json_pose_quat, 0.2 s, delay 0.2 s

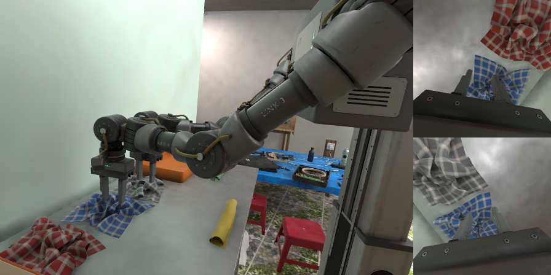R 595 -77 117, 0 0 -100, -97 23 0, 44. L 619 91 118, 0 0 -100, 100 -6 0, 44. Base. Camera 275 643 452, 14 -97 -21, -98 -16 8
{"right": {"position": [0.595, -0.077, 0.117], "rotation": [0.002, 0.619, -0.786, 0.001], "gripper": 0.044}, "left": {"position": [0.619, 0.091, 0.118], "rotation": [0.000, -0.728, -0.686, 0.001], "gripper": 0.044}, "base": [0.000, 0.000, 0.000]}

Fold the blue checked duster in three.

{"right": {"position": [0.594, -0.077, 0.083], "rotation": [0.001, 0.619, -0.786, 0.001]}, "left": {"position": [0.619, 0.092, 0.083]}}
